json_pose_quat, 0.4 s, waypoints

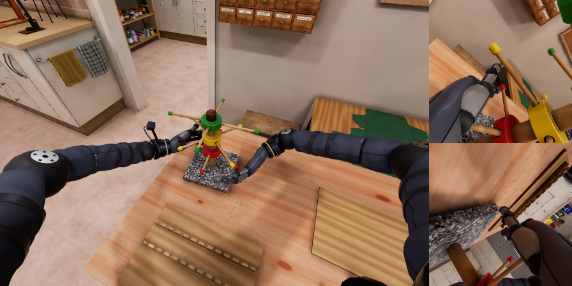R 521 -131 102, 42 90 -13, -82 31 -48, 0, tips 56 104 75, 21 106 124, 4 107 126, -13 107 121, -32 103 103. L 608 -65 131, -40 -92 -5, -91 38 17, 0, tips 56 -104 75, 21 -105 125, 4 -106 126, -12 -107 122, -32 -102 104. Base. Head -10 47. Camera 129 -14 640, 67 -11 -73, -17 -99 0
{"right": {"position": [0.521, -0.131, 0.102], "rotation": [0.627, -0.549, 0.512, 0.206], "gripper": 0.000, "thumb": [0.056, 0.104, 0.075], "index": [0.021, 0.106, 0.124], "middle": [0.004, 0.107, 0.126], "ring": [-0.013, 0.107, 0.121], "little": [-0.032, 0.103, 0.103]}, "left": {"position": [0.608, -0.065, 0.131], "rotation": [0.607, 0.448, -0.569, 0.329], "gripper": 0.000, "thumb": [0.056, -0.104, 0.075], "index": [0.021, -0.105, 0.125], "middle": [0.004, -0.106, 0.126], "ring": [-0.012, -0.107, 0.122], "little": [-0.032, -0.102, 0.104]}, "base": [0.000, 0.000, 0.000], "head": [-0.169, 0.819]}

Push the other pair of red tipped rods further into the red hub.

{"right": {"position": [0.521, -0.130, 0.102], "little": [-0.032, 0.104, 0.102]}, "left": {"position": [0.615, -0.055, 0.132], "rotation": [0.607, 0.448, -0.568, 0.329], "index": [0.021, -0.106, 0.124], "little": [-0.032, -0.104, 0.103]}}
